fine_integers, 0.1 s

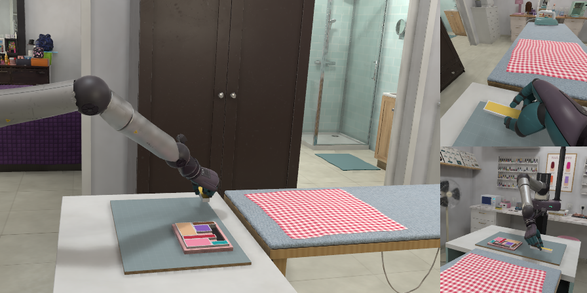R 799 19 68, 17 56 -81, 96 -29 0, 10, tips 15 29 125, 15 63 126, 6 45 66, -10 41 58, -21 41 53. Base. Camera 20 -1380 604, 50 84 -23, 86 -50 6
79851,1901,6839,-21606,-15990,-6901,972,1498,2894,12469,1516,6265,12579,631,4468,6604,-987,4128,5832,-2150,4137,5276,0,0,0

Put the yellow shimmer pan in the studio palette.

78034,-4046,7358,-21380,-16097,-6895,0,1592,3775,12284,1629,5416,12357,624,4468,6593,-998,4144,5819,-2105,4140,5262,-4,-12,0
